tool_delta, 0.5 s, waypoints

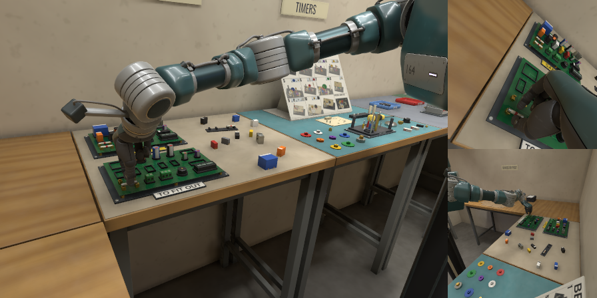R -183 285 521, 0 100 0, -50 0 86, 3, tips 15 34 124, 16 60 125, 6 44 74, -10 40 66, -21 39 60. Base. Camera 1178, 2 38 93, 100 -5 0

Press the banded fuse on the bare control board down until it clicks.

R497500502500500500497t500509500i501492501m500500500r500500500l500500500 B500500500
